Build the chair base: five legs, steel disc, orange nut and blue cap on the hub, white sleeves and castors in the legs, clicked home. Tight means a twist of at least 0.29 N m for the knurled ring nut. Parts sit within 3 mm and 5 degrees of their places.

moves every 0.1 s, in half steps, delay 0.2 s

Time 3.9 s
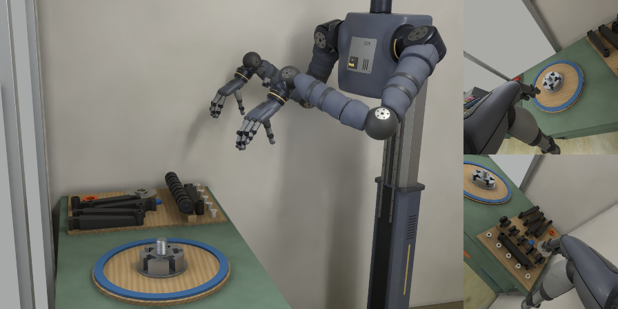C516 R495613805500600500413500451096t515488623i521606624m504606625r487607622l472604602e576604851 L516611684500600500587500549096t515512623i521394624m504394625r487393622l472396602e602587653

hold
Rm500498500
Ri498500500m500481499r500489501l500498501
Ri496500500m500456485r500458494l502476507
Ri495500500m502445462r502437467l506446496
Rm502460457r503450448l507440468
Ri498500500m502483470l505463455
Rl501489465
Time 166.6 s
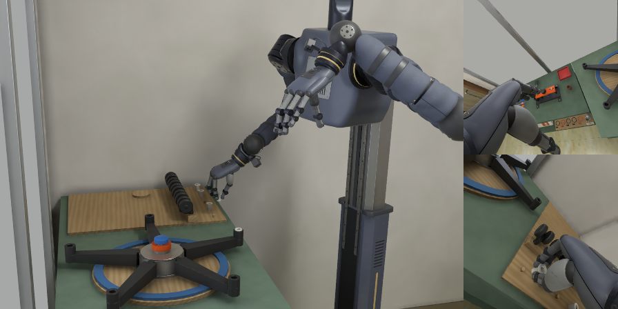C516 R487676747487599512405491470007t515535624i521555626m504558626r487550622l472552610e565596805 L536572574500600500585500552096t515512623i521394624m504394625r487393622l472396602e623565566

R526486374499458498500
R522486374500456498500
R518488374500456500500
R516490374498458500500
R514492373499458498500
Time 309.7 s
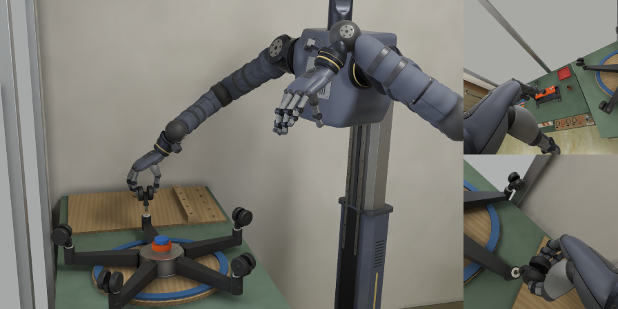C516 R427659710497600505405499470044t515517624i520576625m504576625r487576621l473572609e488591785 L536572574500600500585500552096t515512623i521394624m504394625r487393622l472396602e623566566

R502518500t504553476i500470491m501483495r501492499
R500514500t505555474i500467490m500481494l500498500
R500516500m500480494
R500520500t505555473r501491498l500498500
R500522500i498468489
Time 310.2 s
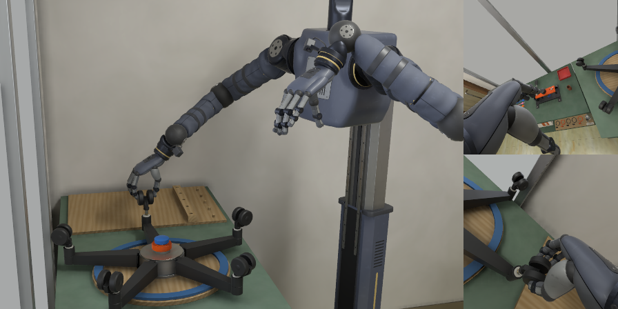C516 R427663710496600503406498467043t515517624i522575626m504576625r487576622l473571609e488592786 L536572574500600500585500552096t515512623i521394624m504394625r487393622l472396602e623566566

R502520500
R502512500
hold
hold
hold
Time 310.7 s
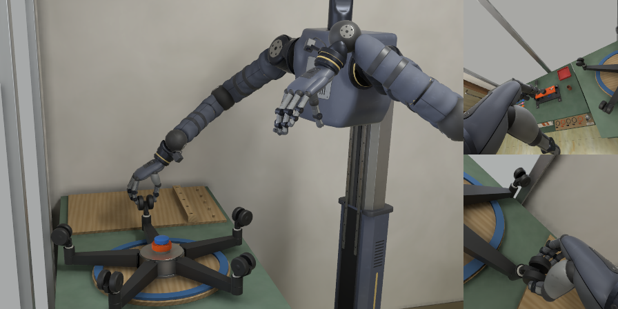C516 R427667710496600503406497467043t515517624i522575626m504576626r487576622l473570609e489594784 L536572574500600500585500552096t515512623i521394624m504394625r487393622l472396602e623566566

R500514500
R502524500
R502534500
R501542502t507556472m500481494r501492499
hold
R503540503
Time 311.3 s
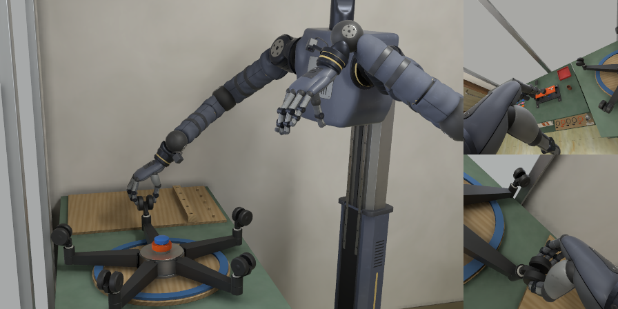C516 R426668710495600503406496467043t514517624i521575625m504575625r487575621l473570609e489595784 L537572574500600500585500552096t515512623i521394624m504394625r487393622l472396602e623566566

hold
hold
R503528503
R503518503
R502506500500502498500
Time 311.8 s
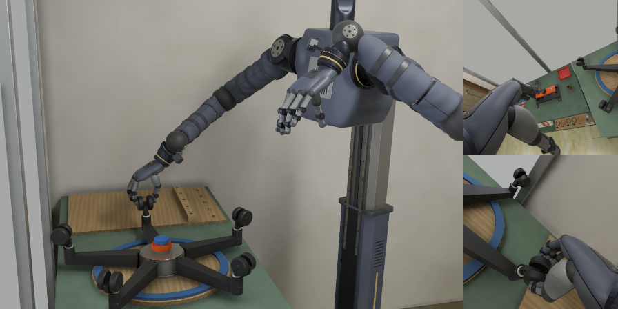C516 R426668710495600503406496467043t514517624i521575625m504575625r487576622l473570609e489595784 L537572574500600500585500552096t515512623i521394624m504394625r487393622l472396602e623566566

R502498500
R502496500500500500500
hold
hold
R502498500t503532492i499483497m500490498r500496499
Rt499500500i500499500m500499500r500499500
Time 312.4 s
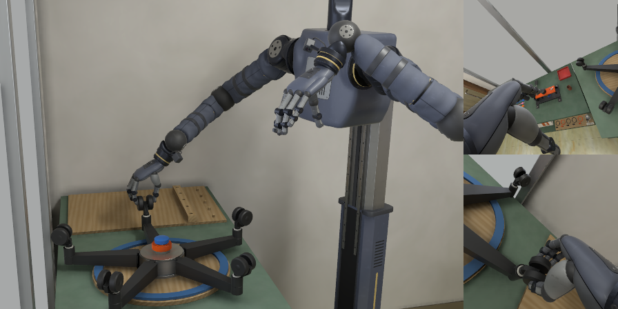C516 R426667710496600503406498467043t515517624i521575625m504576626r488576622l473570609e489595784 L536572574500600500585500552096t515512623i521394624m504394625r487393622l472396602e623566566

Rt500499500i500501500m500501500r500501500l500502500
Rt500498500i500502500m500502500r500503500l500503500 L502500500
Rt500497500i500503500m500503500r500504500l500505500
Rt500492499i500507499m500507499r500508500l500509500
Rt500487499i500515499m500515499r500514500l500515500
Rt500484500i500519500m500519500r500518499l500519498
